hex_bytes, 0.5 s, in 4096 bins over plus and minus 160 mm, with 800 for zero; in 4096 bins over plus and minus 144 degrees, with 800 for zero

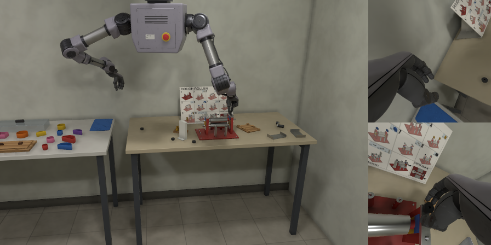R 329 658 2069, 1 100 -1, 31 1 95, 35, tips 14 22 124, 23 71 125, 5 72 125, -11 40 66, -27 38 60. L -473 511 2149, 0 100 1, -46 1 -89, 31, tips 15 -24 124, 23 -70 125, 5 -70 125, -13 -70 121, -33 -71 109. Base. Camera 822, 0 34 94, 100 0 0

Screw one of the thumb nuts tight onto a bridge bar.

7ED7F48068007FF515A33800800800800800800800800800800800800800800800800800800800800800AD5800800800800800800800800800800800800800800800800800800
